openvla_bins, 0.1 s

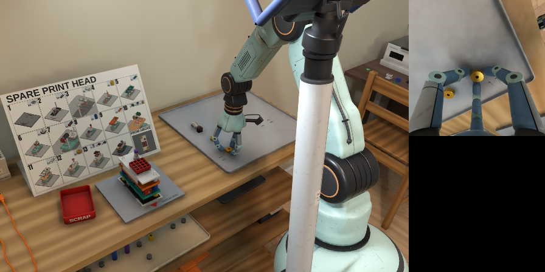R 85 40 1356, -5 82 57, -49 48 -73, 32, tips 0 -24 147, 21 12 147, -21 12 147. Base. Camera 826, 6 -82 -57

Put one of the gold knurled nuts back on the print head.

128 128 128 128 128 128 58 128 128 128 128 128 128 128 128 128 128 128 128
